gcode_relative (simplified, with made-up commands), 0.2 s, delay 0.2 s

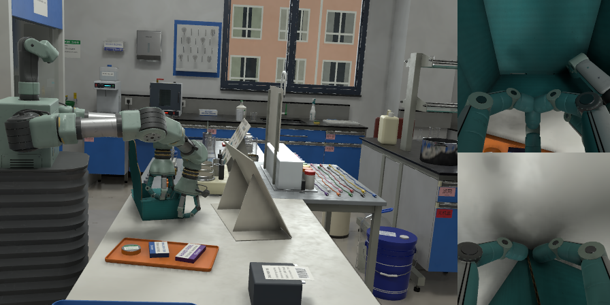R 538 -69 855, -19 -6 -98, -97 -12 20, 11, tips 0 -16 132, 10 2 130, -13 5 135. L 465 -68 922, -3 -13 -99, 83 55 -9, 0, tips 0 6 131, 6 -3 131, -5 -4 130. Base. Camera 278 -1675 1389, 25 95 -17, 97 -25 5

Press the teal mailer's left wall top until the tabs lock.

T1 G91 G1 X-0.3 Y-2.3 Z-0.1 A0.0 B0.0 C0.0 S0.1
T1 M100 (thumb) 0.0 -3.5 2.4
T1 M100 (index) 1.9 1.2 2.1
T1 M100 (middle) -3.0 1.0 3.0
T2 G91 G1 X-1.0 Y-4.9 Z6.1 A0.0 B0.0 C0.0 S11.0
